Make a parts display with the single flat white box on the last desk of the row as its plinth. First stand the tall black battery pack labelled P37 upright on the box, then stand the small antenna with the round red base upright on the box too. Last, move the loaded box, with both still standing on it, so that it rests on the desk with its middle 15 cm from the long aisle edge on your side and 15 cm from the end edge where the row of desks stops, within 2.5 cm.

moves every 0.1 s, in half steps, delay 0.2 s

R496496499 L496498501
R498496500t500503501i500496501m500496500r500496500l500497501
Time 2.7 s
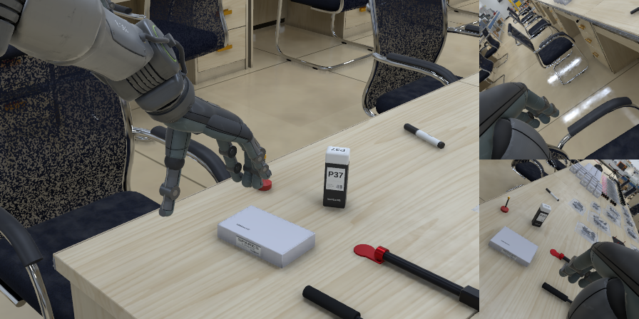C526 R489619472500600500573500568114t518487647i525624648m505625649r485625645l467623622e448526381 L411619673500600500427500432114t518513647i525376648m505376649r485375645l467377622e329614624

R501496506t500507501i500493501m500493500r500493500l500495503
R506498513500498498500t500510501i500490501m500490500r500490500l500493504 L498498498
R510500523t500511500i500490500m500489500r500490500l500494503
R518502536499496496500t500511500i500490500m500489500r500489500l501494503
R527504550497494496500t500510500i500490500m500489500r500489500l500494502
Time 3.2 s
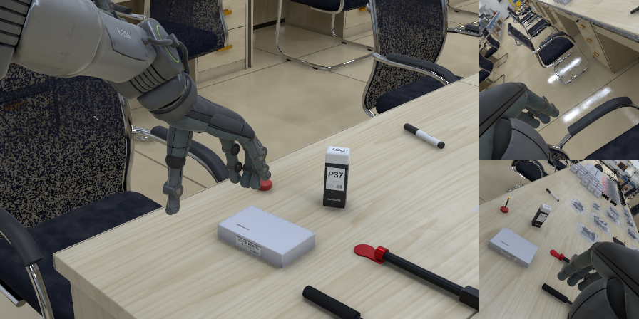C526 R490620475500600500573500569095t518499648i525611650m505612649r485613645l467613627e447534379 L411619673500600500427500432114t518513647i525376648m505376649r485375645l467377622e329614624

R533506565497492496500t500510500i500490500m500489500r500489500l500495502
R537508579497490496500t500506500i500499500m500499500r500495500l500494502
R543510588497488494500t500499500m500499500r500499500l500495501
R549512599497486494500t500500499i500500499m500498500r500498500l500495501
R555514609497484492500t500502500
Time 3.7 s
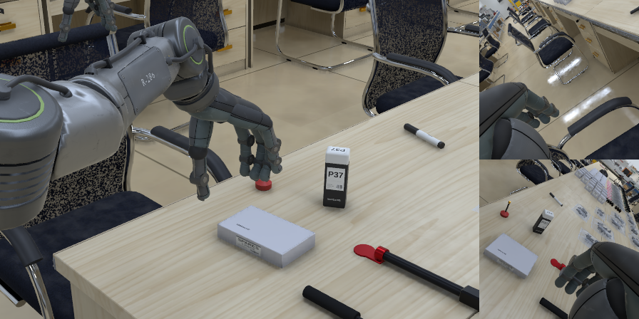C526 R498622488502600498568500573077t518509648i525604650m505604649r485602645l467605630e449571389 L411619673500600500427500432114t518513647i525376648m505376649r485375645l467377622e329614624

R557514614497482492500t500504500i500497500
R560514616496482490500t500507500i500497500m500498500
R560514616496482490500t501516499i500492500m500496499
R560514616496482488500t500502500i500499500m500499500
R560514616494482489500t500495500i500501500m500501500
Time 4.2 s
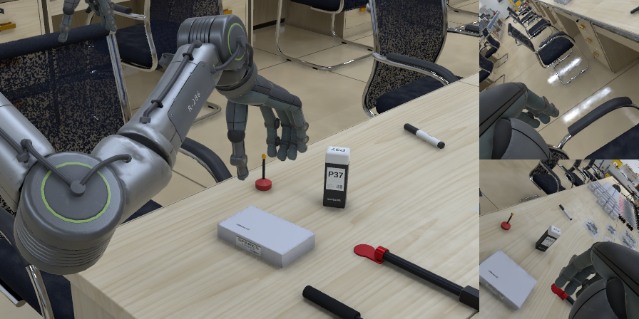C526 R513626515508600496557499582060t519520648i525597649m505598649r485600645l467603630e455599422 L411619673500600500427500432114t518513647i525376648m505376649r485375645l467377622e329614624

R559514614494482489500i500503500
R561512613496482490500m500501500
R561514611496482490500
R561514611496482488500
R561514611496482488500
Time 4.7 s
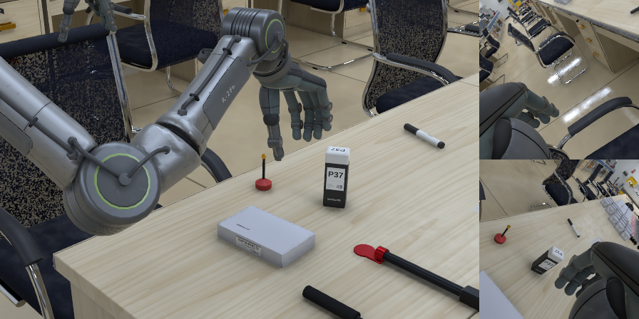C526 R525629537513599494546499589070t518512648i525600649m505600649r485600645l467603630e460607455 L411619673500600500427500432114t518513647i525376648m505376649r485375645l467377622e329614624

R561514610496484488500
R560514606496484490500
R557516600498486490500
R552516591499488492500
R548520579499490492500
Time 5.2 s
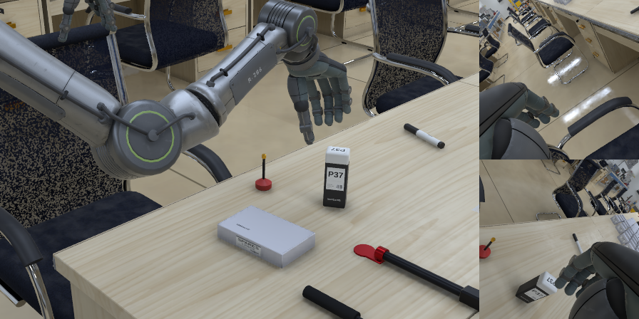C526 R539633562520598492533501594070t518512648i525600649m505600649r485600645l467603630e465601483 L411619673500600500427500432114t518513647i525376648m505376649r485375645l467377622e329614624

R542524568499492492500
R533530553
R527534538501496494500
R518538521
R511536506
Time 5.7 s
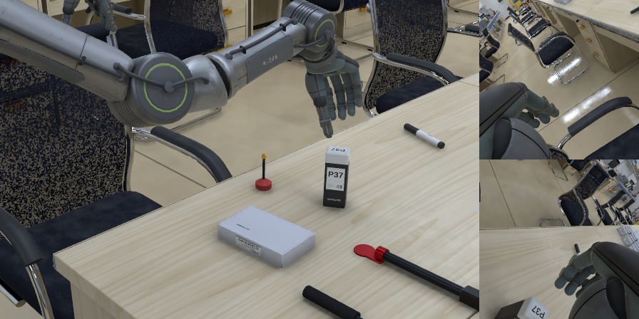C526 R547639578523597492527501596070t518512648i525600649m505600649r485600645l467603630e467591501 L411620673500600500427500432114t518513647i525376648m505376649r485375645l467377622e329614624

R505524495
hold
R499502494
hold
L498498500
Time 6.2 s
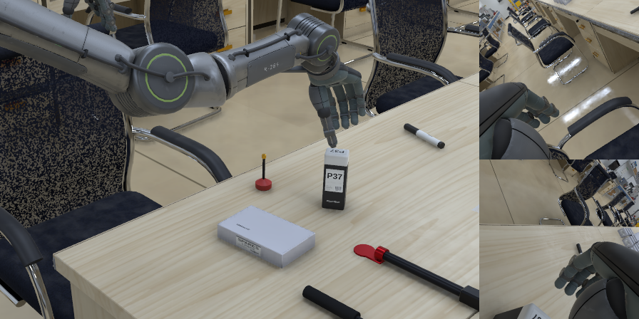C526 R549644579524597493526500596070t518512648i525600649m505600649r485600645l467603630e467590503 L411619673500600500427500432114t518513647i525376648m505376649r485375645l467377622e329614624

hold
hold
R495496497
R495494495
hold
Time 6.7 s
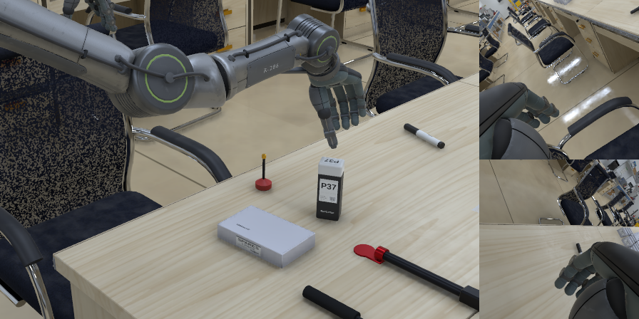C526 R549644579525597493527500596070t518512648i525600649m505600649r485600645l467603630e466590503 L411620673500600500427500432114t518513647i525376648m505376649r485375645l467377622e329614624

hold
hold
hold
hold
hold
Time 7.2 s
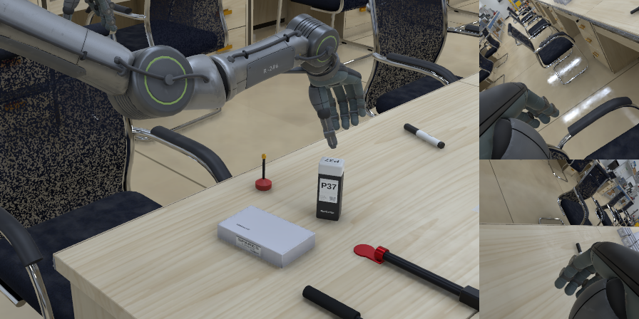C526 R549644578525597493527500596070t518512648i525600649m505600649r485600645l467603630e466591502 L411619673500600500427500432114t518513647i525376648m505376649r485375645l467377622e329614624

R496496499
R495496497
R495494493500500502500
R493492483501502508500
R493488469505504519500
R490486453509506529500
R489486447511508533500
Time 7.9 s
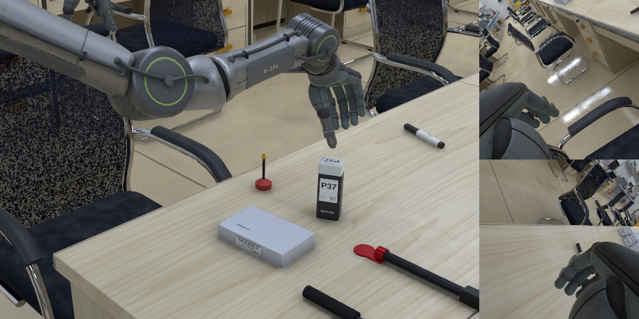C526 R548643576520598494528500596070t518512648i525600649m505600649r485600645l467603630e467591500 L411620673500600500427500432114t518513647i525376648m505376649r485375645l467377622e329614624

R489490447511508531500
R489502459508506523500
R491510471
R492510487501500508500
hold
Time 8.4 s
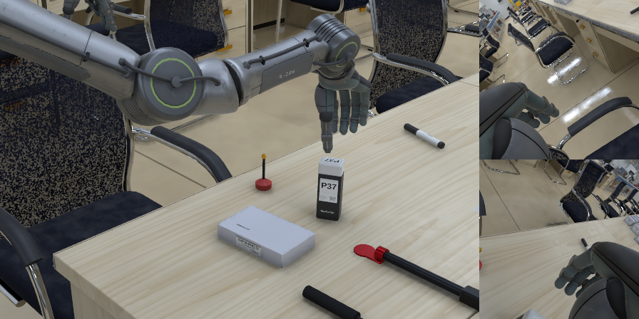C526 R545643567501600500532500595070t518512648i525600649m505600649r485600645l467603630e471589492 L411619673500600500427500432114t518513647i525376648m505376649r485375645l467377622e329614624

R498498498
hold
hold
R498512498t500503500i500498500m500498500r500498500l500499500
R498532498t500506500i500494500m500495500r500494500l500496500
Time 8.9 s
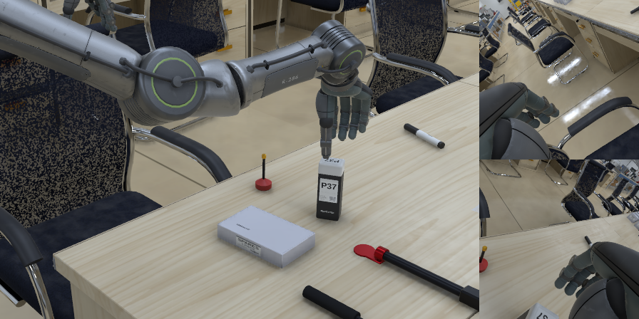C526 R545644566499600500532500595070t518512648i525600649m505600649r485600645l467603630e471589492 L411619673500600500427500432114t518513647i525376648m505376649r485375645l467377622e329614624

R496558499500502500500i500491500m500491500r500491500l500492500
R496570499t500505500i500495500m500495500r500495500l500491499
R496564499t500504500i500495500m500495500r500495500l500497499
R496548499t500504500m500497500l500497500
R496524499l500499500
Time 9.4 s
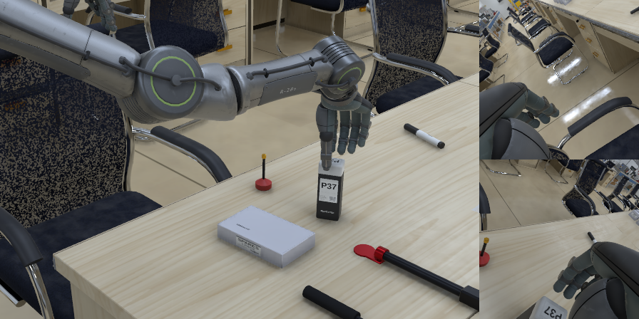C526 R545656566499600500532500595056t518518648i525592649m505592649r485592645l467593630e470589496 L411619673500600500427500432114t518513647i525376648m505376649r485375645l467377622e329614624

Rt500502500m500499500
R496498499500500498500t500508499i500495499m500498499
Rt499500500i501500500m499500500
Rt500504500i500498500m500498500
Rt500497501i500502501m500501501
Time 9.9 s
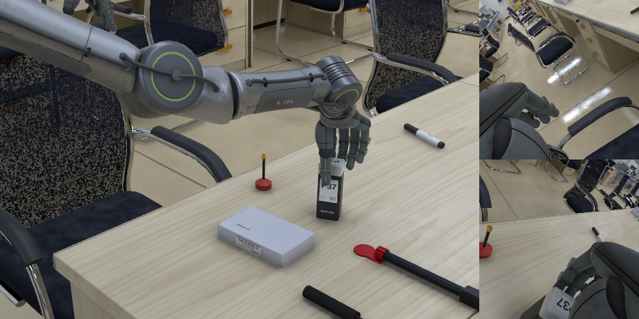C526 R546659566499600500532500595045t518525647i525587649m505589648r485590645l467592630e470588497 L411619673500600500427500432114t518513647i525376648m505376649r485375645l467377622e329614624

hold
R494494499m500501500
R492494499t500499500
hold
hold
hold
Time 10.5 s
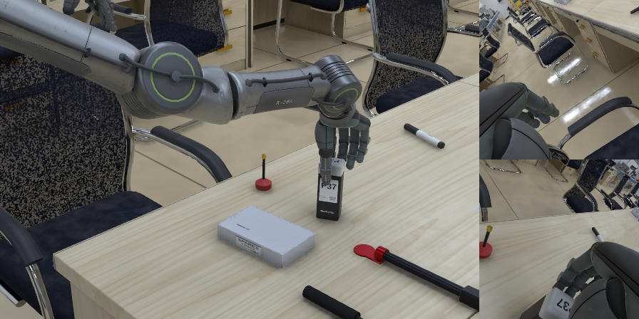C526 R545659566500600500532500595049t518522648i525589650m505589649r485590645l467592630e470589497 L411619673500600500427500432114t518513647i525376648m505376649r485375645l467377622e329614624

Rt500503500i500497500m500498500r500498500l500498500
R495496497t500506500i500494500m500495500r500495500l500494500
Rt500509500i500491500m500492500r500491500l500491500
Rt500511500m500490500r500490500l500489500
Rt500505500i500493500m500495500r500495500l500495500
R495494497t500501500i500499500m500495500r500495500l500495500
R495484497t501510497i500493498m500498499r500495500l500496500
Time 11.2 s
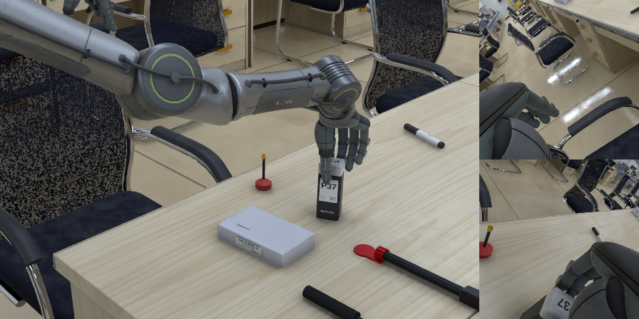C526 R545659566500600500532500595032t518531649i525580650m505581649r485580645l467581630e470589497 L411619673500600500427500432114t518513647i525376648m505376649r485375645l467377622e329614624

R495470497t502523493i499488496m500495498
R496448499t502528490i499485495m500494497
R496432501t502525492
R496434499t502525492i500483495m501492497r500498500l500499500
R494446499i500482495m501491497
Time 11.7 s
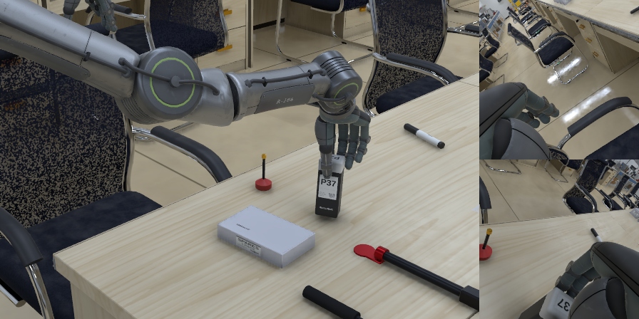C526 R545653566500600500532500595029t519534647i525580649m504581649r485576645l467577630e470590494 L411619673500600500427500432114t518513647i525376648m505376649r485375645l467377622e329614624

hold
R496482501
Rt501523493i499484496
Rm500492497
R496494499t501522493
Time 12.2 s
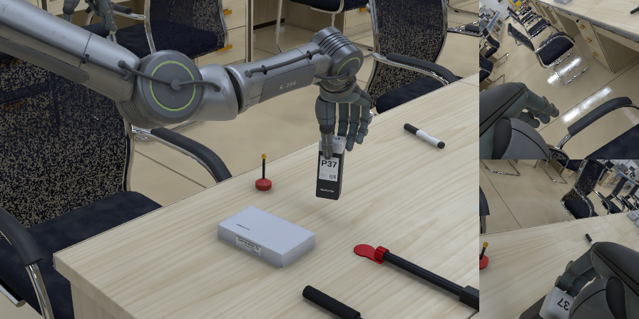C526 R545647566500600500532500595029t518534648i526580650m505581649r485574645l467576630e471590492 L411620673500600500427500432114t518513647i525376648m505376649r485375645l467377622e329614624

Rt501521494i499485496
R493488497t502520494i499486496
R491482497
R481478493500504500500t502519494
R467482487500506500500t501519495m500493498
R454488481500510500500
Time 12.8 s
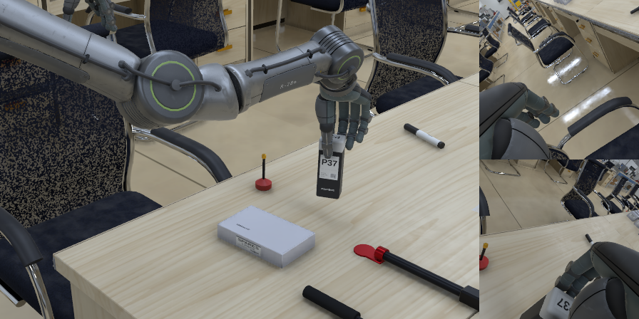C526 R545645566500600500533500595029t518534648i525580650m505580649r485574645l467576630e470591491 L411619673500600500427500432114t518513647i525376648m505376649r485375645l467377622e329614624

R443490477500514500500
R437492474500516500500
R431494473500520500500t502519495i499487497
R424498472500522500500
R420498471500524502500t502518495i499488497
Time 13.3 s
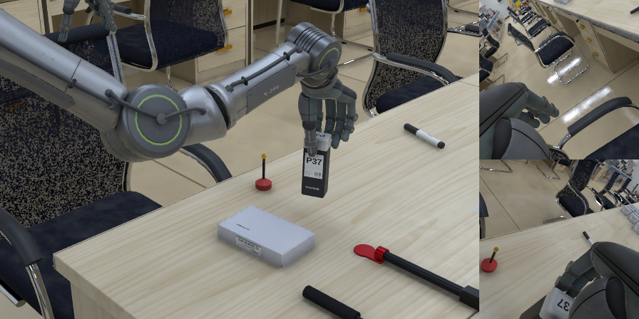C526 R533643561500600500543500590029t518533648i525579650m505580649r485574645l467576630e463604480 L411619673500600500427500432114t518513647i525376648m505376649r485375645l467377622e329614624

R413500466500526502500
R409502462500528502500
R404510461500528500500t501516496m500494498
R407516465498526500500
R426524472498518500500i500489497
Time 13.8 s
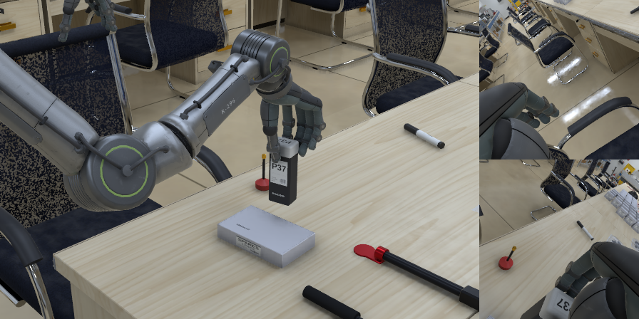C526 R517644555500600501558499581029t518533648i525579650m505580649r485574645l467576630e450618469 L411619673500600500427500432114t518513647i525376648m505376649r485375645l467377622e329614624

R448528482498512502500
R472528490
R487524496
hold
R498504498
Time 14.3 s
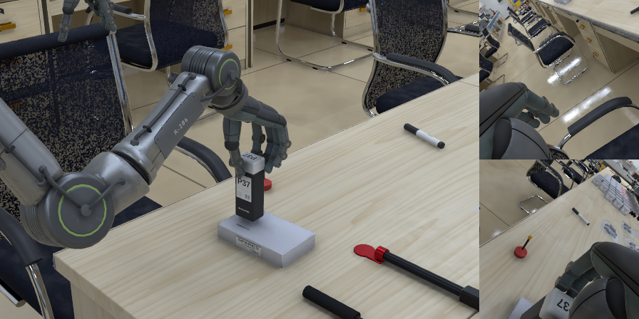C526 R504651550500600500567500574029t518533648i525579650m505580649r485574645l467576630e439625466 L411620673500600500427500432114t518513647i525376648m505376649r485375645l467377622e329614624

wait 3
R498500500t501512497i499492498m500495498
Rt500504499i500497499m500498499
Rt500499500i500501500m500501500
R498498498r500501500l500501500
R498486498i500501500m500501500r500502500l500502500
R498468500t500499500i500501500m500501500r500503500
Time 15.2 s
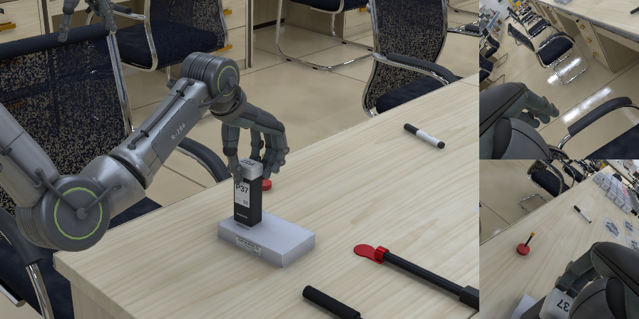C526 R504651550500600500567500574032t518531648i525580650m505581649r485574645l467576630e439625466 L411619673500600500427500432114t518513647i525376648m505376649r485375645l467377622e329614624

R499438508502500498500t500497500i500503500m500503500r500504500l500504500
R501416520503502493500t500493500i500507500m500506500r500509500l500509500
R507426552508506488500t500490500i500509500m500509500r500514500l500514500
R512452585512508486500t500489500i500509500m500510500r500515500l500515500
R516490609512510488500t500490500i500509500m500511500r500512500l501513500
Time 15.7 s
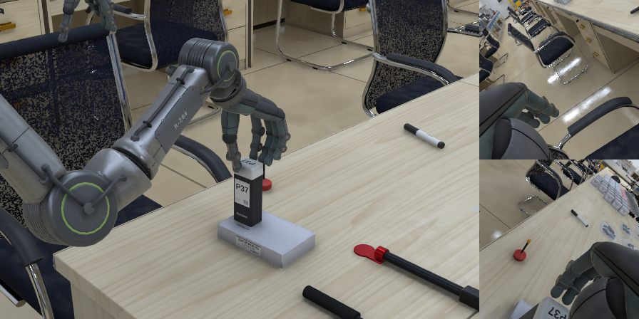C526 R505641552502600501568498574042t518526648i525586650m505586649r485581645l467583630e442623469 L411619673500600500427500432114t518513647i525376648m505376649r485375645l467377622e329614624

R517516617511512490500t500491500i500510500m500510500r500511500l501509500
R517538617507512495500
R519548612504512499500i500504499m500502500l500504500
R517550605499510504500
R518552594493510507500
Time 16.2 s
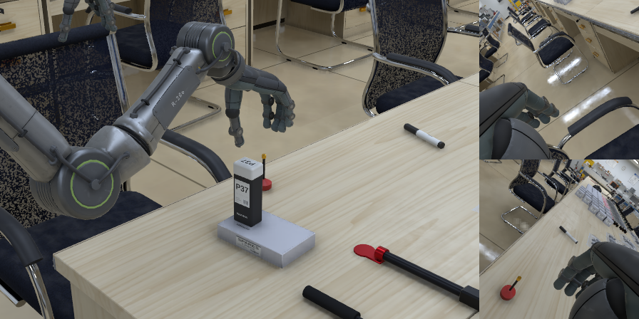C526 R510643578508599508573489567070t518512648i526600650m504600649r485600645l467601630e438622491 L411620673500600500427500432114t518513647i525376648m505376649r485375645l467377622e329614624

R516552583491510510500
R514552571491508510500
R509552553491506508500
R504552538493504505500
R503548520
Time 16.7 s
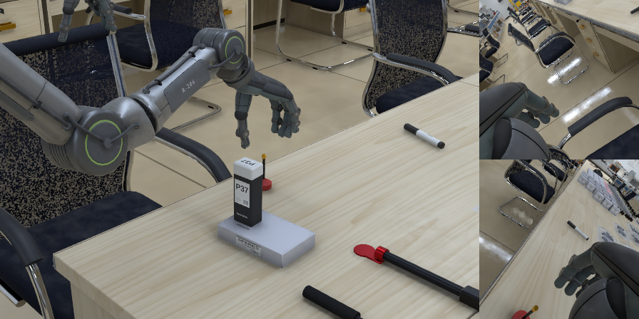C526 R513655596501600502578498563070t518512648i526600649m504600649r485600645l467603630e441612510 L411620673500600500427500432114t518513647i525376648m505376649r485375645l467377622e329614624

R501540508
R500526500
R498510498
hold
hold
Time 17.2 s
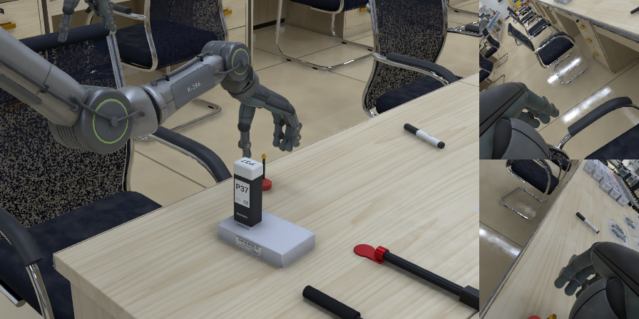C526 R514662598500600500579501562070t518512648i526600649m504600649r485600645l467603630e441610514 L411620673500600500427500432114t518513647i525376648m505376649r485375645l467377622e329614624

hold
hold
hold
R502500498
hold
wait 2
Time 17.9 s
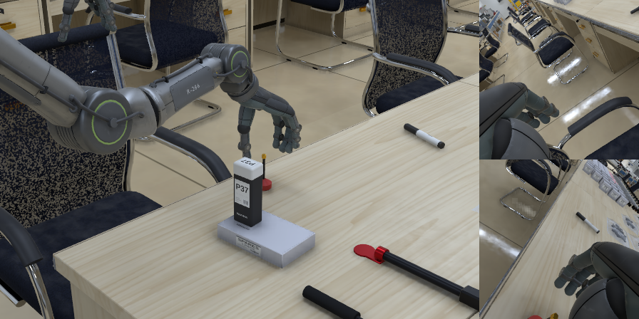C526 R514663598500600500579500562070t518512648i526600649m504600649r485600645l467603630e441610514 L411620673500600500427500432114t518513647i525376648m505376649r485375645l467377622e329614624

R497508494t500502500i499498500m500498500r500499500l500499500
R497522492t500505500i499495500m500495500r500495500l500495500
R497548492i500491500m500495500r500492500l500492500
R497564494t500505500i500495500m500495500r500495500l500495500
R495570495t500504500i500495500m500494500r500495500l500496500
R495564497t500504500i500497500r500496500l500497500
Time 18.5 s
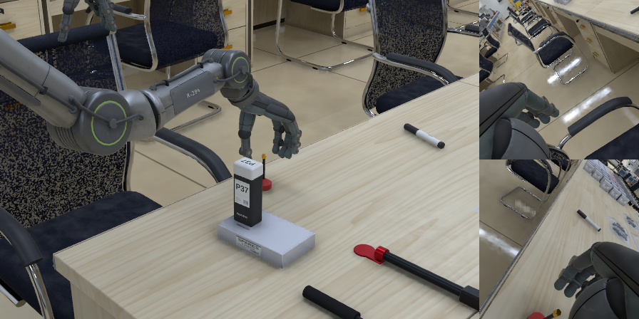C526 R514670598500600500579500562059t518517648i525592649m504595649r485593645l467595630e440611514 L411619673500600500427500432114t518513647i525376648m505376649r485375645l467377622e329614624

R497548496t500504500i500497500
R498534498t500502500i500499500
R500516498t501509499i500496500m500497499
R498506498t500500499i500501500m500499500
Rt499500500i500500501
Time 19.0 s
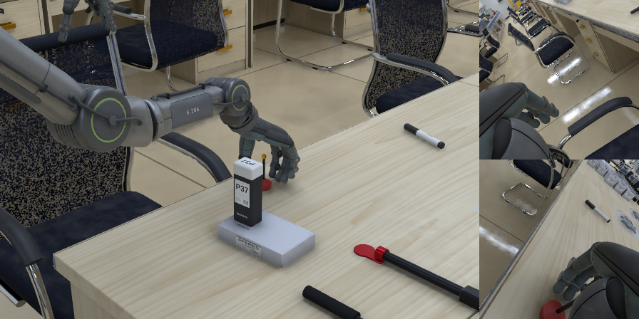C526 R514680598500600500579501562051t518521648i525590649m505590649r485590645l467593630e440610516 L411619673500600500427500432114t518513647i525376648m505376649r485375645l467377622e329614624

Rt499497500i500501500
hold
Rt500501500i500497500m500498500r500497500l500498500
Rt500505500i500494500m500494500r500494500l500495500
R497498496t500508500i500491500m500491500r500491500l500492500
Rt500510500i500489500m500489500r500494500l500490500
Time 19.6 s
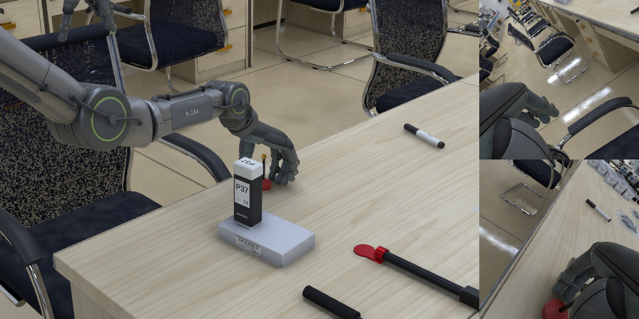C526 R514681598500600500579500562045t518524648i525586649m505587649r485587645l467591630e440610516 L411620673500600500427500432114t518513647i525376648m505376649r485375645l467377622e329614624

Rt500509500i500495500m500494500r500494499l500495500
Rt500503500i500496500m500496500r500495500l500495500
R498494498i500498499m500499499r500493500l500494500
R498484498t501508497i500494498m500497498r500494500l500493500
R498470498t502515496i500492498m500496498
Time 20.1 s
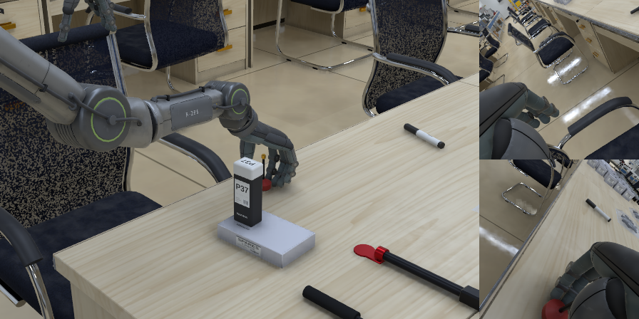C526 R514681597500600500579500562030t518531648i525579650m504578650r485578645l467581630e440610516 L411619673500600500427500432114t518513647i525376648m505376649r485375645l467377622e329614624

R498450498
R499438496t501515497i499491498m501495499r500499500l501499500
R500440498m501494499r500499500l500499500
R497454496i499490497m501494498
R498474498r500499500l500499500
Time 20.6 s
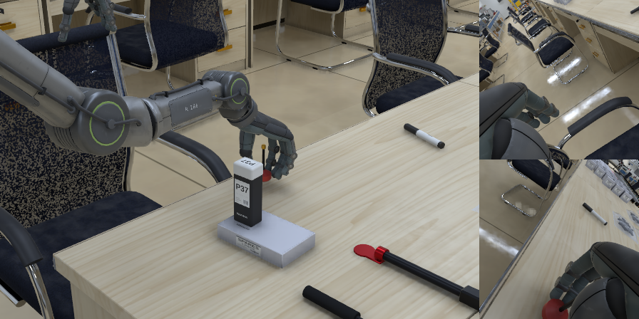C526 R514673597500600500579500562028t518533647i525578649m505578649r485572645l467575630e440611514 L411619673500600500427500432114t518513647i525376648m505376649r485375645l467377622e329614624

hold
hold
R498496498
hold
hold
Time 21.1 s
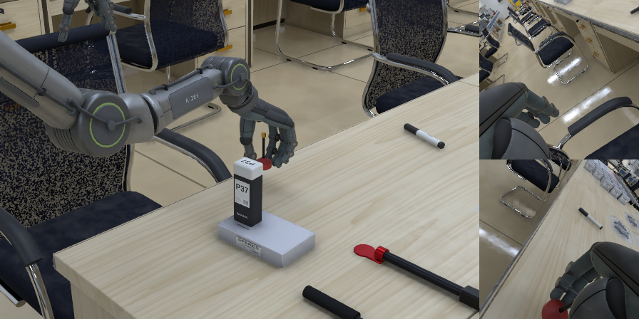C526 R514668597500600500579500562028t518532648i525577649m505578649r485571645l467574630e440611513 L411620673500600500427500432114t518513647i525376648m505376649r485375645l467377622e329614624

R498482498
R501466496
R513448478
R529442455
R549452427
R562470407
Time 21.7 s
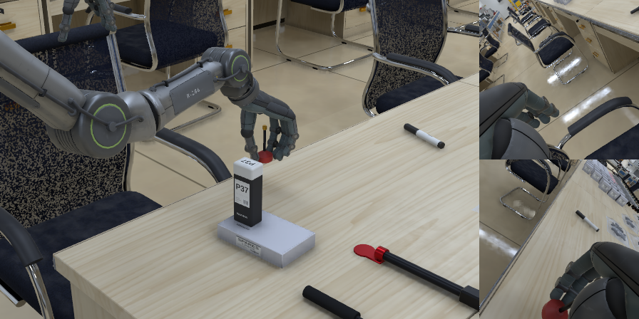C526 R515662595500600500579500562028t518532648i525577649m505578649r485571645l467574630e441612511 L411620673500600500427500432114t518513647i525376648m505376649r485375645l467377622e329614624

R567486393
R564496388
R552496384
R533498379
R504498376
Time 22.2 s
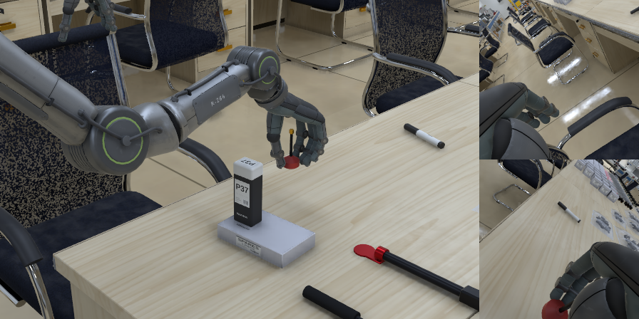C526 R529658573500600500579500562028t518532648i525577649m505578649r485571645l467574630e450612494 L411620673500600500427500432114t518513647i525376648m505376649r485375645l467377622e329614624

R477498376
R450504385
R436514395
R433538416
R445558436
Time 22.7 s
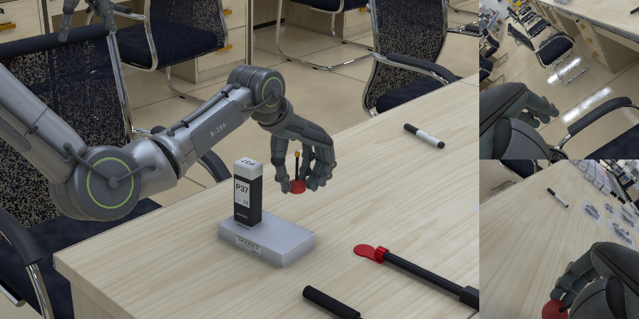C526 R524659547501600500579499562028t518532648i525577649m505578649r485571645l467574630e447620469 L411619673500600500427500432114t518513647i525376648m505376649r485375645l467377622e329614624

R462568464
R477562484
R489546496
R494530499
R496516501
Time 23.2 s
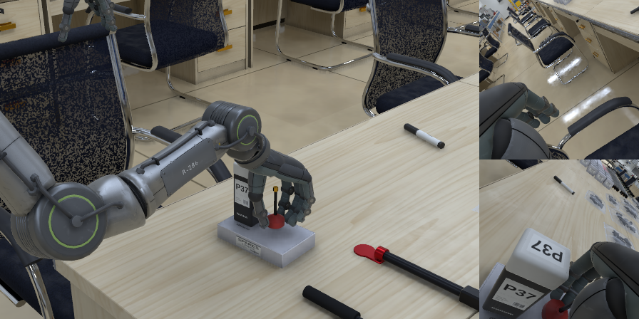C526 R517671539500600500579500562028t518532648i525577649m505578649r485571645l467574630e438626461 L411619673500600500427500432114t518513647i525376648m505376649r485375645l467377622e329614624

hold
hold
hold
hold
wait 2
R496496501
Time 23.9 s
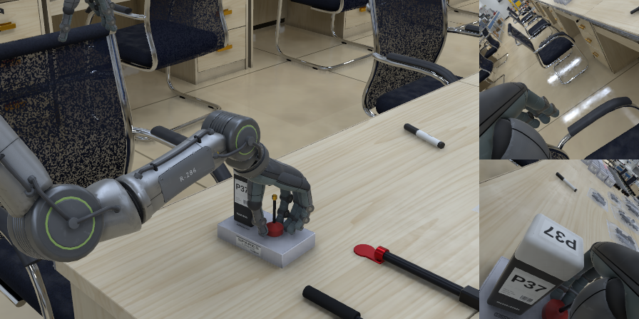C526 R517674539500600500579500562028t518532648i525577649m505578649r485571645l467574630e437626461 L411619673500600500427500432114t518513647i525376648m505376649r485375645l467377622e329614624

hold
hold
R498498500
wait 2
Rt500508498i500495499m500497499
R498498500t500499500i500499500m500499500
Ri500501500m500501500r500501500l500501500
hold
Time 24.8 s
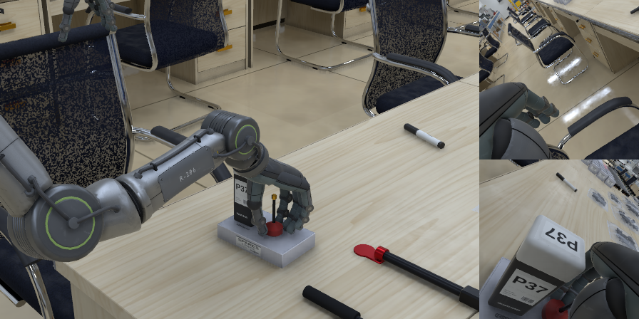C526 R516674539500600500579500562029t518531648i525578649m505578649r485571645l467574630e437626462 L411619673500600500427500432114t518513647i525376648m505376649r485375645l467377622e329614624

R500494498502498502500t501500500i500501500m500502500r500502500l500502500
R501488496505498505500t500499500i500501500r500502500l500502500
R503486493507496507500t500495500i500506500m500506500r500506500l500506500
R505488493510494509500t500492500i500509500m500508500r500511500l500511500
R505492491510492509500t500490500i500511500m500511500r500517500l499517500
R507494491512492508500t500490500i500511500m500511500r500515500l500517500
